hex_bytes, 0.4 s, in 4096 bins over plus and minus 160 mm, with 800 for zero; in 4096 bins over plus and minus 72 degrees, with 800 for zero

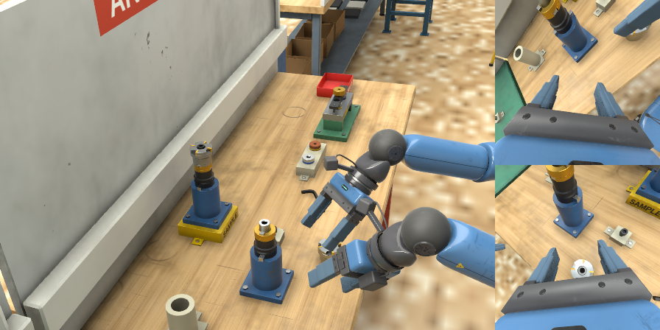R 114 762 935, -64 72 -29, -44 -2 90, 74. L 118 739 766, -59 74 32, 81 51 31, 68. Camera 849, -2 53 85, 100 5 0

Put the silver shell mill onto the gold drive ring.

6BD8117D48058018303647FF7FF80080080080046C
